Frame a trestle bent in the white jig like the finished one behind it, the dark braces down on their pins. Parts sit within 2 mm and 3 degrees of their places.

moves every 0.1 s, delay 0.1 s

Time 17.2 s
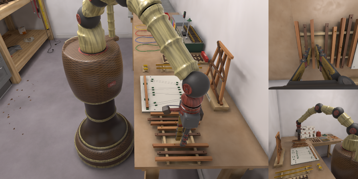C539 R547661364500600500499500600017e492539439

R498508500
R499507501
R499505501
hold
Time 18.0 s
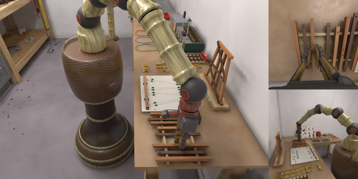C539 R547666364501600500499500600017e493542438

hold
hold
hold
hold
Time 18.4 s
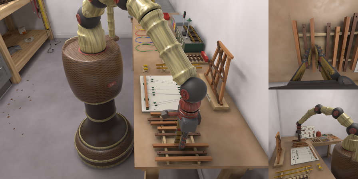C539 R547666364501600500499500600012e493542438

hold
hold
hold
R499491501
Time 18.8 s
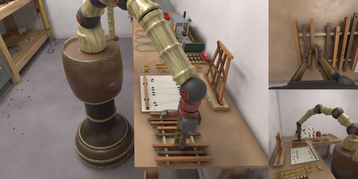C539 R547666364501600500499500600012e493542438

R499483502
R499476506499501500500
R498475515
R499482530500502500500
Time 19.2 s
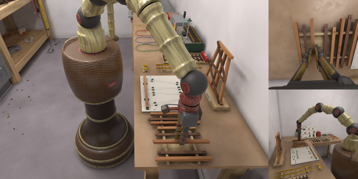C539 R547659365501600499500501600012e492537440

R499493544501503500500
R497499553501503501500
R498498556501503501500
R498498557501503500500
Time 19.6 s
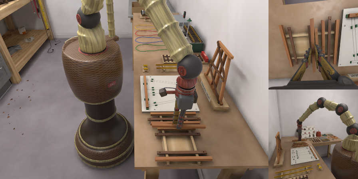C539 R546656385501600499504501600012e491526450

R497499557501503500500
R497499556501503500500
R497499556501503500500
R497498556501503500500
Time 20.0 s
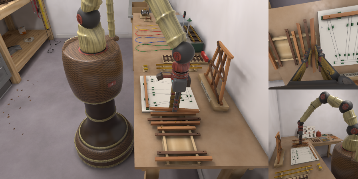C539 R546656409501600499509501600012e490516463

R497498556501504500500
R497498555501504500500
R497499555501503500500
R497499556501503500500
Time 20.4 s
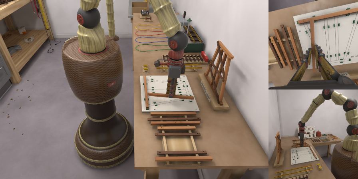C539 R546656434501600499514501599012e489509476

R497498556501503500500
R497499555501503500500
R497501555501503500500
R498504551501503500500
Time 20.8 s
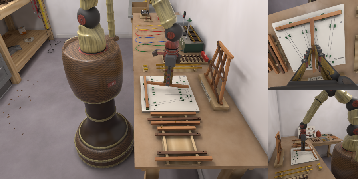C539 R545657458501600499519501598012e488504488

R497507545501503500500
R498506531
R499503517
R500500506
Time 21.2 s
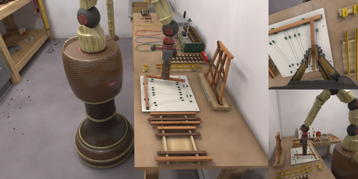C539 R545659475500600499522501598012e489503497

R499500501
hold
hold
hold
R499502501500502499500
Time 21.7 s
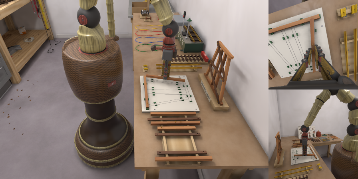C539 R545660476501600499522501598012e489503497

R499506502
R499508502
R500508501
R499507500
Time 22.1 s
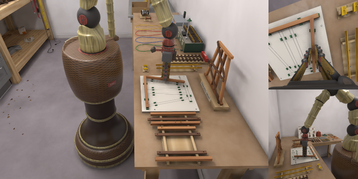C539 R545663477501600499524500597012e491505497

R498506500500501500500
R497504500
hold
R498500500
